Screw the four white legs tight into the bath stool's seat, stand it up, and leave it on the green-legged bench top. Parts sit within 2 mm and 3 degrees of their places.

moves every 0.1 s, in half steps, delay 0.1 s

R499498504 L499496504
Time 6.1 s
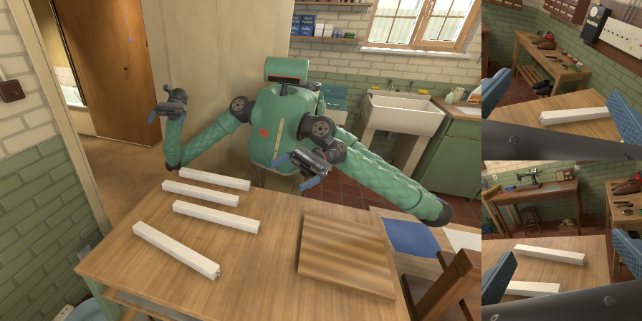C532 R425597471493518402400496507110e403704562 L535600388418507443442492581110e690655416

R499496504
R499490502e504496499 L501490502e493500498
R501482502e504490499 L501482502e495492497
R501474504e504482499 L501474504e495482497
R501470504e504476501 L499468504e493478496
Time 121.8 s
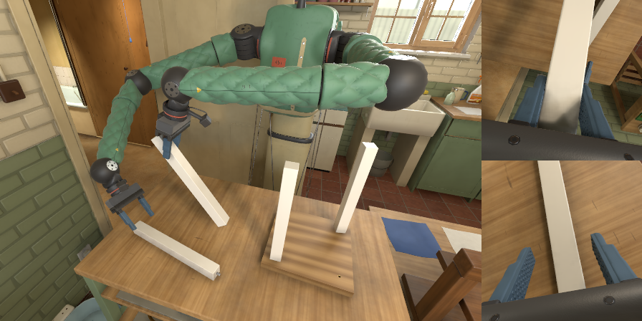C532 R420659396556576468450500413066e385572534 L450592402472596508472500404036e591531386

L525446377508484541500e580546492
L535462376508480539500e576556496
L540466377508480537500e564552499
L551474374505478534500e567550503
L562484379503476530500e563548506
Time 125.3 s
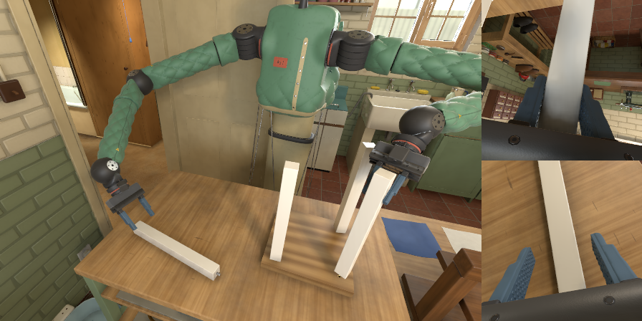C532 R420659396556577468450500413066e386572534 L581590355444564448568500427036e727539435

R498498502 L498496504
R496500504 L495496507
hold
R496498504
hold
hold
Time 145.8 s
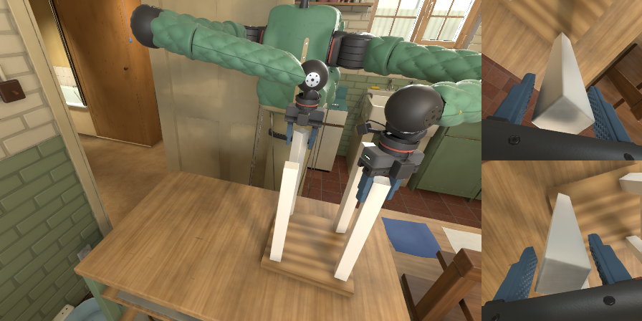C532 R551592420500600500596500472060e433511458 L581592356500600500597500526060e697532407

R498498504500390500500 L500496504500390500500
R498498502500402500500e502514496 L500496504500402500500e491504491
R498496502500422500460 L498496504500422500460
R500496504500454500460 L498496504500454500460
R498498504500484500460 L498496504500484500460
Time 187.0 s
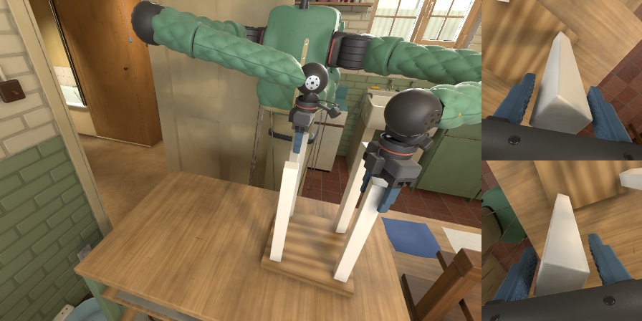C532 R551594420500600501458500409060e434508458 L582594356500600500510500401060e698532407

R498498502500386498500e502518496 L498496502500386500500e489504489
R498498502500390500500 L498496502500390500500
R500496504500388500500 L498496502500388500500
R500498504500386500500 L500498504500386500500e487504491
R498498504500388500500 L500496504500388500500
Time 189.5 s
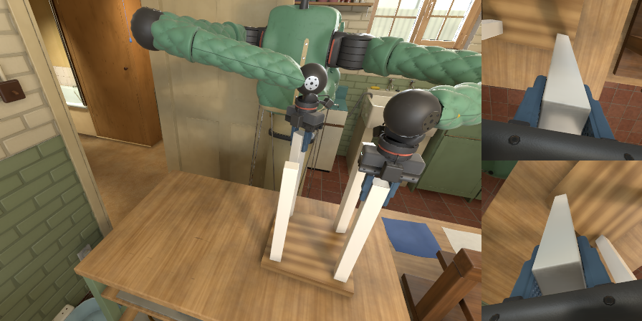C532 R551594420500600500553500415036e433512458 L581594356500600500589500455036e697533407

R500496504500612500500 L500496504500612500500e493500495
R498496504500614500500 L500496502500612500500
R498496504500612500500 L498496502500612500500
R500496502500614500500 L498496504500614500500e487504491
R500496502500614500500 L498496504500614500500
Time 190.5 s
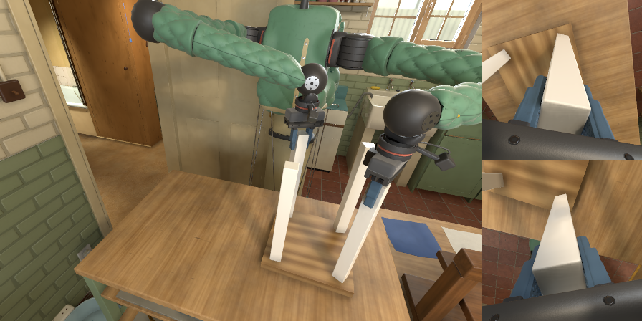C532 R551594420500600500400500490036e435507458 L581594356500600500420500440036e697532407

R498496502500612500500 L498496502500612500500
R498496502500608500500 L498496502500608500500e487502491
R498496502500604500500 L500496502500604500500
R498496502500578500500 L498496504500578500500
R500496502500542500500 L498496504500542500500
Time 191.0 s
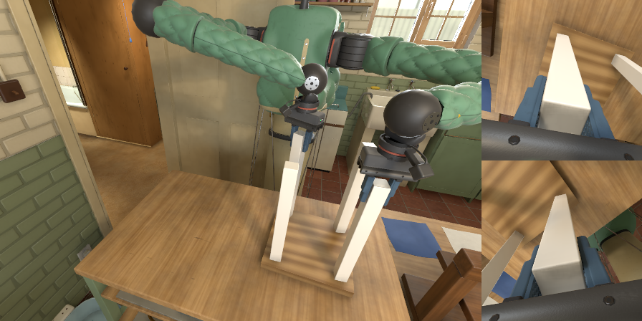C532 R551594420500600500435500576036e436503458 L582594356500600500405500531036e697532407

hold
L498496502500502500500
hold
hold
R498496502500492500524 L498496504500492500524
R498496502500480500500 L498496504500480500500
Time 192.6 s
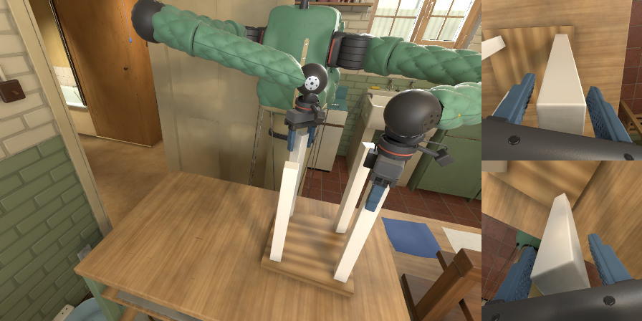C532 R551594420500600501413500450060e435507458 L581594356500600500451500413060e698532407

R498498504500388500500 L498496504500388500500
R498496504500388498500e504518496 L498494504500388500500
R498496504500388498500 L500496504500388500500
R498496504500388500500 L498496504500388500500e487504491
R498498504500388500500 L498498504500388500500
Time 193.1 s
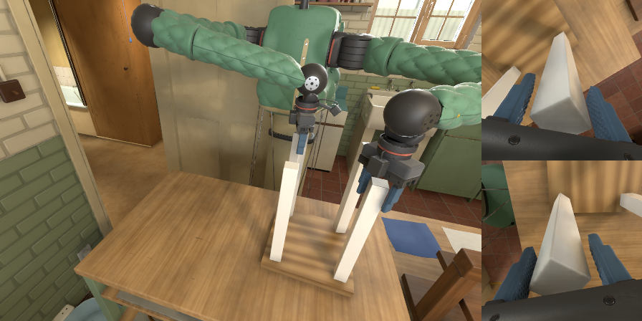C532 R551594420500600501497501400060e434510458 L581594356500600500549500413060e698533407

R500498502500388500500e502516496 L498496502500388500500e485502493
R498498502500388500500 L500498502500388500500
R498496504500386500500 L498496502500386500500
R498498504500388500500e504510496 L498496504500388500500e491504491
R500498504500386500500 L498496504500386500500
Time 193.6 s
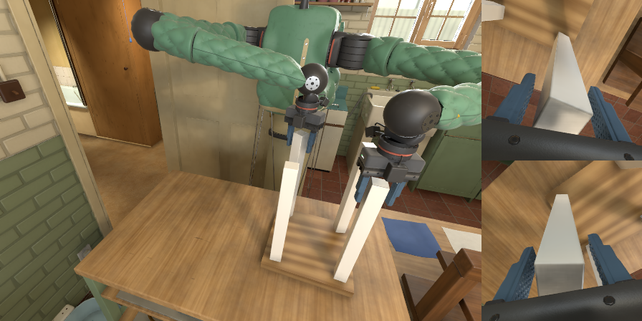C532 R551594420499600501583501444060e433513458 L582594356500600500600500495060e697533407

R500496504500388500500 L498496504500388500500
R498498504500392500500 L498496504500392500500e487506491
R498498502500400498500 L498496504500400500500
R498498504500420498460e502510498 L498496504500420500460
R500496504500452500460 L498496504500452500460
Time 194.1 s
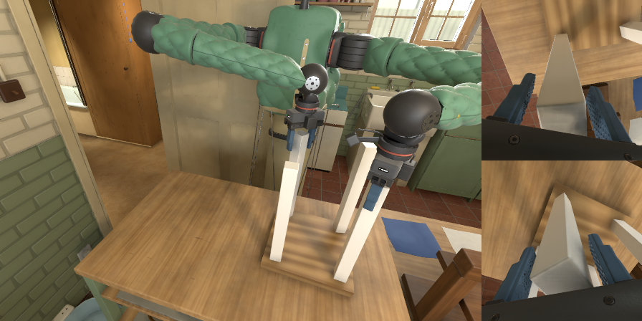C532 R551594420500600500593500538060e433515458 L582594356500600500560500580060e697533407

R500496504500482500460 L498496502498482500460
R500498504500498500460 L500496504500498500490
R498498502498514500490 L498496502500514500490
R498498502500548500490 L498496502500548500490
R496498502500580500490 L498496502500580500500e487500491
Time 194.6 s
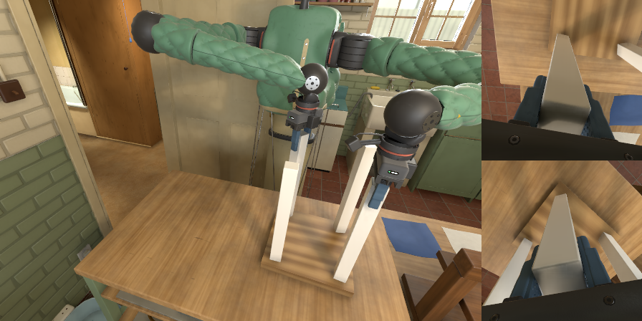C532 R551594420500600500583500556036e433514458 L582594356500600500542500591036e697533407

R498498504500602500490 L498496504500602500500
R498498504500610500500 L498496504500610500500
R498498504500612502500e508498495 L498496504500612500500e487502495
R498498504500612500500 L498496502500612500500
R498498504500612500500 L498496504500612500500
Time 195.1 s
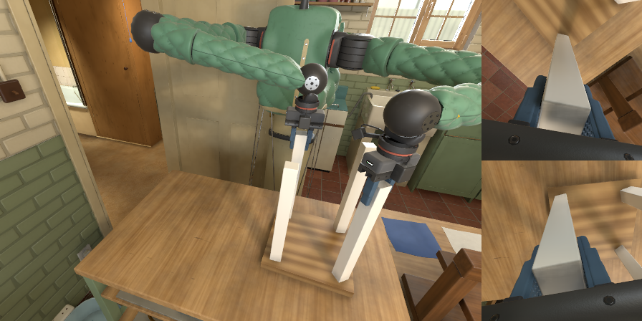C532 R551594420500600500595500470036e433514458 L582594356500600500597500523036e697533407

R498498504500612500500e508498495 L498496504500612500500e491502491
R500498502500610500500 L498496502500610500500
R500498504500614500500 L500496502500614500500
R500498504500612500500e508500495 L500496504500612500500e491502493
R500498502500614500500 L498496504500614500500
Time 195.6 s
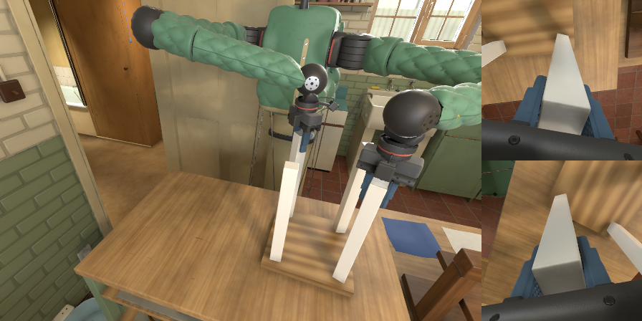C532 R551594420500600500526500404036e434511458 L581594356500600500572500431036e697533407

R500498502500612500500 L498496502500612500500e487500491
R500498502500612500500 L498496502500612500500
R500498502500614500500e504494498 L498496502500614500500
R500498502500614500500 L498496504500614500500e493502495
R500498502500612500500 L500496502500612500500
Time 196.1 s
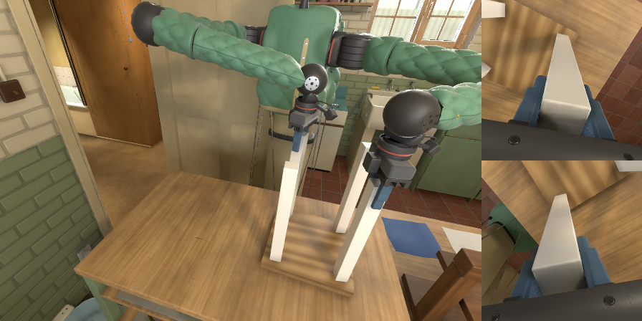C532 R551594420500600500431500428036e434508458 L581594356500600500478500402036e697532407

R500498502500612500500 L500496502500612500500
R498498502500614500500 L498496502500614500500e487502491
R498498502500614500500 L498496504500614500500
R498498502500612500500 L498496504500612500500
R500498500500610500500e506492497 L498496502500610500500e491500495
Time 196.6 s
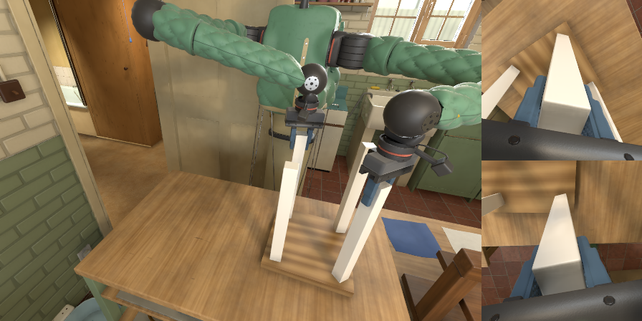C532 R551594420500600500402500520036e435506458 L581594356500600500406500467036e697532407

R500498500500602500500 L498498502500602500500
R498498502498580500500 L498498504500580500500
R498498502498542500500 L498496504500540500500
L498496502500512500500
hold
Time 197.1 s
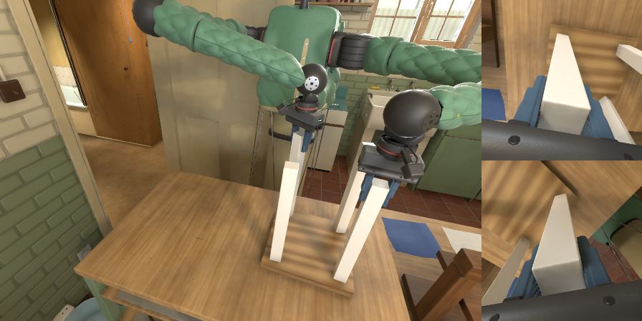C532 R551594420500600500443500582036e436503458 L582594356500600500409500541036e697532407

hold
R498498504500500500500
hold
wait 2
R498498504500500500500
hold
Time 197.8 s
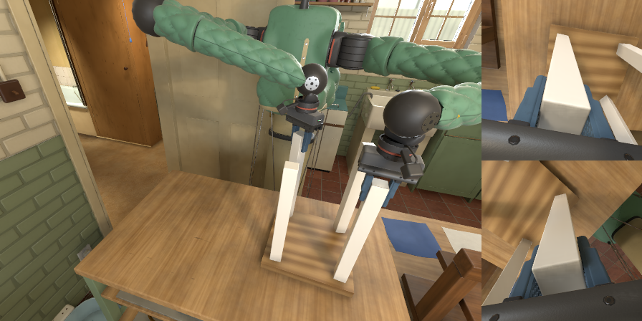C532 R551594420500600500444500583036e436503458 L581594356500600500409500541036e697532407

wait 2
R498498502500490500524 L498496502500492500524
R498498500500478500500 L498496502500480500500
R498498500500454500500 L498498504500456500500
R498496502500428500500 L498498504500430500500
R498496504500408500500 L500496504500408500500e493502495
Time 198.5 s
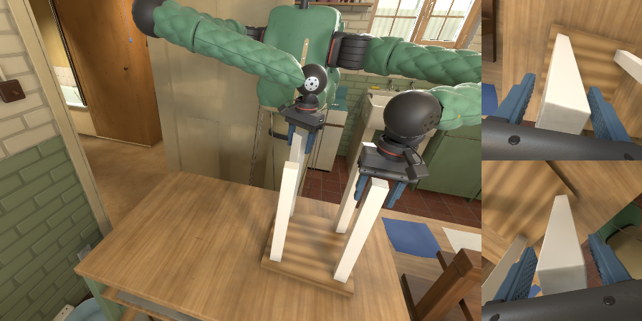C532 R551594420500600500431500572060e436504458 L581594356500600500403500526060e697532407

R501496506498396500500e500518496 L500494504500394500500
R501498506498390498500 L498494504500390500500
R500496504500388498500 L498496504500390500500
R498498502500388500500e503522494 L498498504500390500500
R498498502500390500500 L498498502500388500500
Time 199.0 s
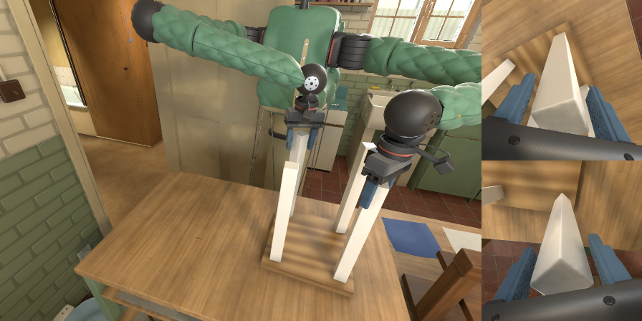C532 R551594420501600500401501487060e434507458 L581594356499600500421500438060e698532407

R498498504500388500500e500516496 L500496502500388498500e489502491
R498498504500390500500 L500498504500388498500
R498496504500386500500 L498496504500386500500
R498498504500386500500e502518496 L498496504500386500500e489506493
R498498504500386500500 L498496504500386500500
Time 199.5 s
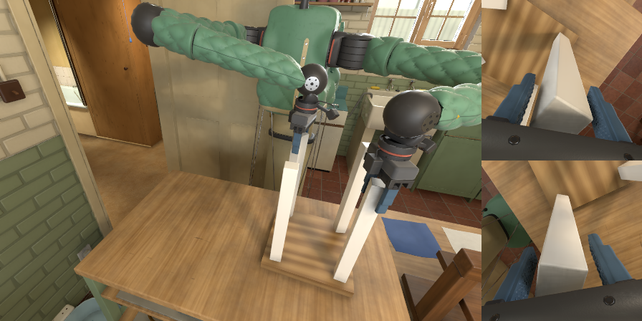C532 R551594420500600501457501410060e434510458 L582594356500600500510500401060e698533407

R500496504500390500500 L498496504500390500500
R500496504500386500500e502518496 L498496504500386500500e487504495
R498498502500388498500 L498496502500388500500
R498498502500388500500 L498496502500388500500
R498498502500390500500e504512496 L498498504500390500500e489504493
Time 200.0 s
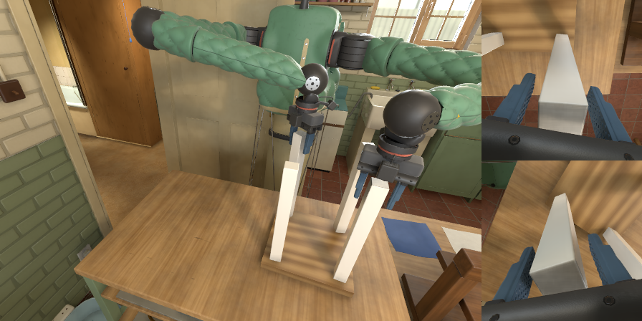C532 R551594420500600501556501417060e433512458 L582594356500600500590500457060e697533407

R500496504500386500500 L498496504500386500500
R498496504500388500500 L498496504500388500500
R498498504500388500500e502514496 L500496504500388500500e491506491
R498498502500392500500 L498496504500392500500
R500498504500402500500 L498496504500402500500
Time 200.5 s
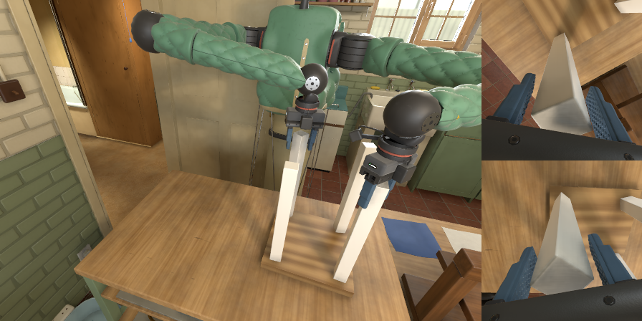C532 R551594420499600500600501503060e433514458 L582594356500600500584500554060e697534407

R500498504500420500460 L498498504500420500460
R498496504500454500460 L498496502500454500460e487500491
R498496504500482500460 L498496502498482500460
R498496504500500500460 L498496504498500500460
R498498502500516500490 L498496504500516500490
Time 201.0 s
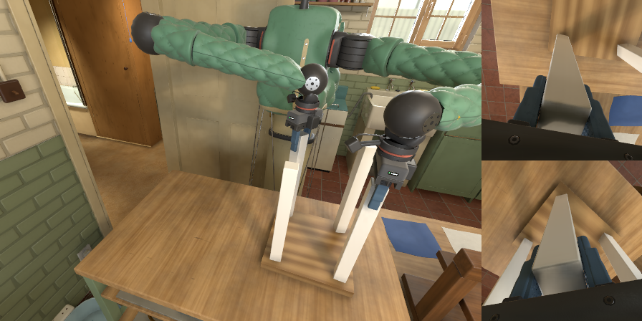C532 R551594420499600500582500557037e433515458 L581594356500600501541499591036e697533407

R498498502498548500490e508500495 L498496502500548500490
R498498504498578500490 L498496502500580500490
R498498502498600500500 L498496504500600500500
R498498502498608500500e506500495 L498496504498606500500e491502491
R498498502498612500500 L498496504498610500500
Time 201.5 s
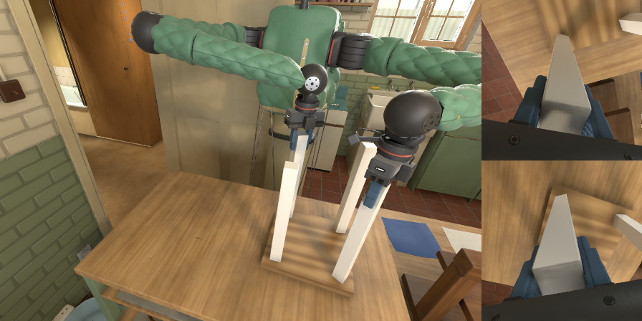C532 R551594420500600500599500510036e433515458 L582594356500600500580500560036e697534407

R498498504498614500500 L498496502498614500500
R498498504498612500500e508498495 L498496502498612500500e491502491
R498498502500614502500 L498496502498614500500
R500498502500614502500 L498496504498614500500
R500498504500614502500e508498495 L498496504498614500500e489502495
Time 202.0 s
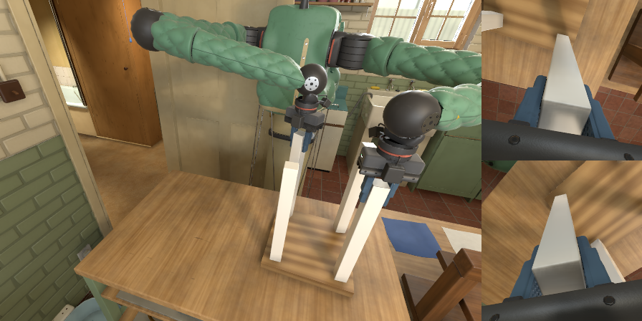C532 R551594420500600501562500422036e433512458 L581594356500600500594500465036e697533407

R498498504500614500500 L498496502498614500500
R498498504500612500500 L500496502500612500500
R500498502500614500500e508498495 L498496502500614502500e491500493
R500498502500612500500 L498496504500612502500
R500498502500614500500 L498496504500614502500
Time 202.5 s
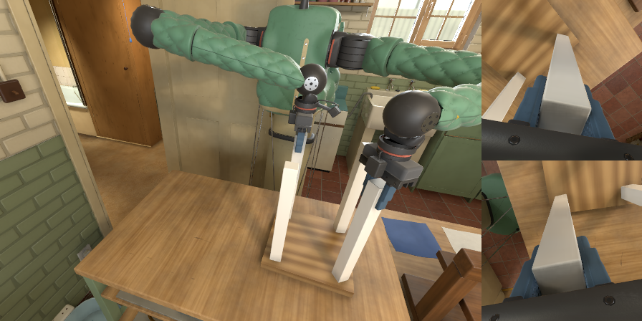C532 R551594420500600500466500406036e434510458 L582594356500600500519500402036e697533407

R500498502500614500500e508498495 L500496502500614502500e491504493
R500498502500614500500 L498496502500614502500
R500498502500614500500 L498496502500614502500
R498498502500614500500e506496497 L498496502500614500500e489502493
R498498500500612500500 L498496502500612500500
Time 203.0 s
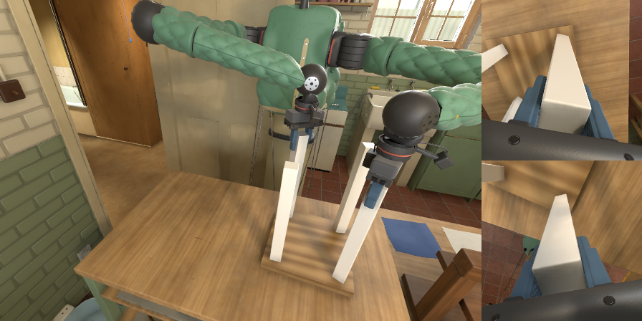C532 R551594420500600500402500480036e435508458 L581594356500600500426500433036e697533407

R500498502500610500500 L498496504500610500500
R500498502500608500500e508496495 L500496502500608500500e491500493
R498498502500604498500 L500496502500604500500
R498498502500580498500 L498496502500580500500
R498498502500542500500 L498496502500542500500
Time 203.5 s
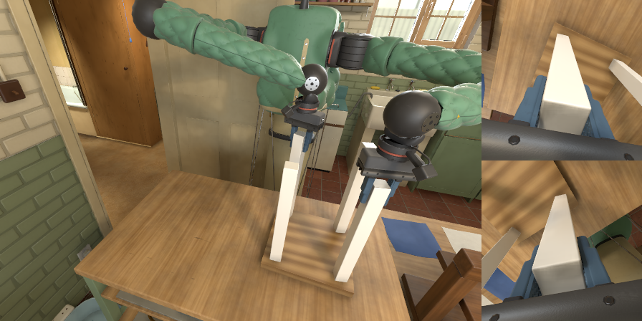C532 R551595420500600500429500570036e436504458 L582595356500600500403500524036e697532407

hold
R498498502500502498500
hold
hold
L498496502500492500524
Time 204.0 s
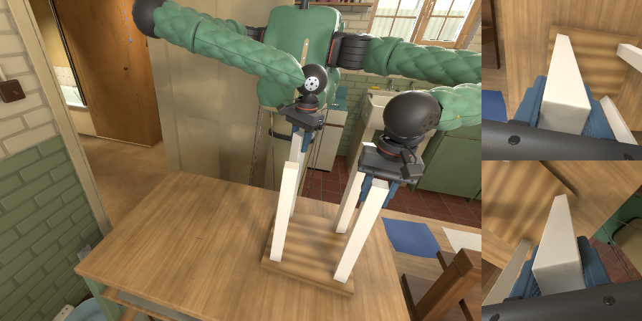C532 R551595420500600500444500583036e436504458 L582595356500600500409500541036e697532407

R498498502500498500524 L498496502500480500500
R498498502500490500500 L498496502500454500500
R498498502500480498500 L498496504500428500500e493500495
R498496504500458498500 L499496506500406500500
R498496504500436500500e502510496 L499494506500394500500
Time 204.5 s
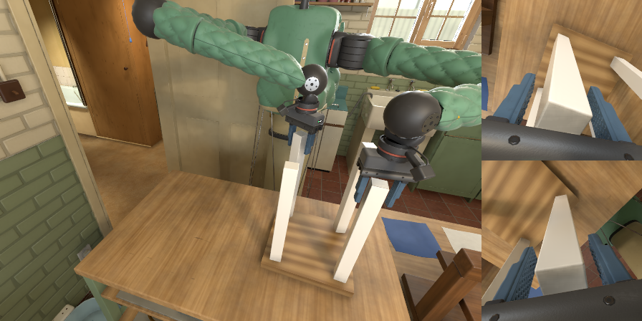C532 R551595420500600500438500579060e435504458 L581595356500600500401500513060e697532407

R500496504500412500500 L501496506500386500500
R500496504500398500500 L500496504500386500500e487504491
R500498504500390500500 L500498502500388500500
R498498504498388500500e498520496 L498496502500388500500
R498498502500388498500 L498496502500388500500
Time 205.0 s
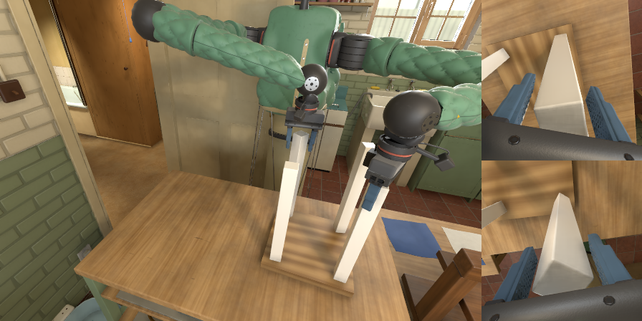C532 R551594420500600501401500512060e435507458 L582594356500600500435500424060e698533407

R498498504500388500500 L498496504500388500500
R498498504500388500500e502518496 L498498504500388500500e487504493
R500496504500386500500 L498498504500386500500
R500496504500386500500 L498496504500386500500
R498498504500390500500e502518496 L498496504500390500500e489506493
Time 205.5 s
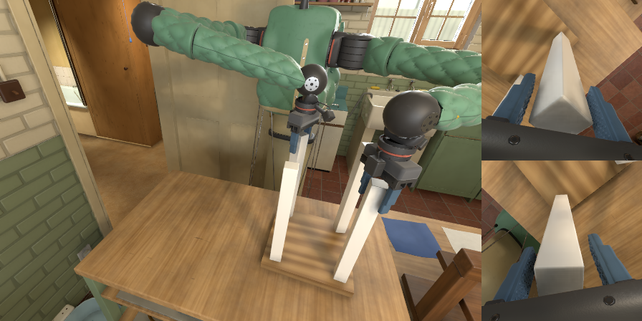C532 R551594420500600501438500422060e434509458 L581595356500600500531500405060e698533407

R498498504500388498500 L498496502500388500500
R498498502500390498500 L498496502500390500500
R498498504500388500500e504516496 L498496504500386500500e487504495
R498496502500386500500 L498496504500384500500
R500496504500388500500 L500496504500390500500
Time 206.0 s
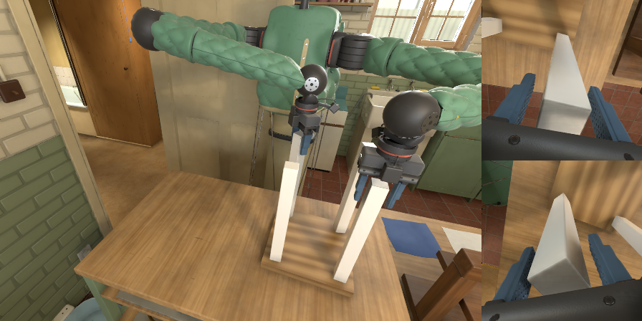C532 R551595420500600501533501406060e434512458 L581595356500600500597500476060e697534407

R500498504500386500500e504514496 L500498504500388500500e487506493
R498498504500386500500 L498496504500388500500
R498498502500386500500 L498496504500390500500
R498498502500390500500e502514496 L498498504500406500500e489504491
R498496504500392500500 L498496502498424500460
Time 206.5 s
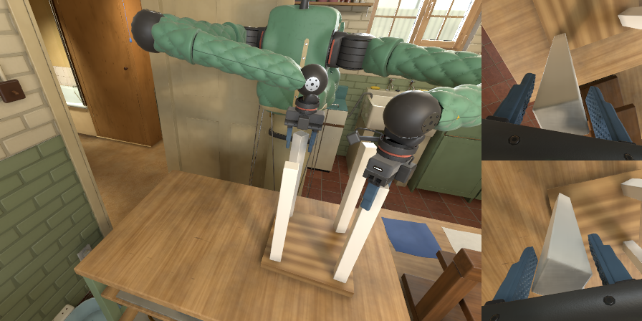C532 R551595420499600500595501470060e433514457 L582594356500600500578499562060e697534407

R498496504500400500500 L498494502498452500460
R500498504500416500460 L498496504500480500460
R500498504500448500460e506506495 L498496504500498500460
R500498504500476500460 L498496504500508500490
R498496502500496500460 L498496504500530500490
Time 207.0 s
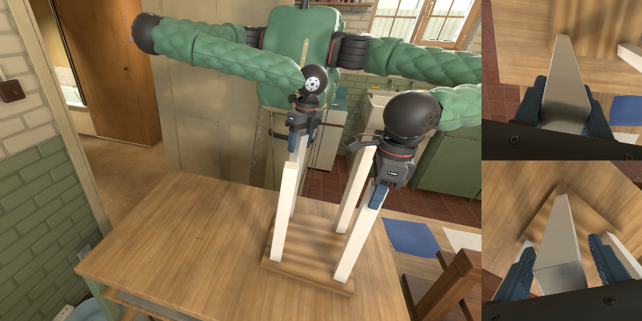C532 R551595420499600500584500555056e433515457 L582594356500600500542500591036e697534407

R498498502500506500464 L498496502500556500490
R498498502498526500500 L498496502500584500500e487498491
R498496504498546500500 L498496504500602500500
R498498502498574500500 L498496504500612500500
R498498502498596500500 L498496504500612500500
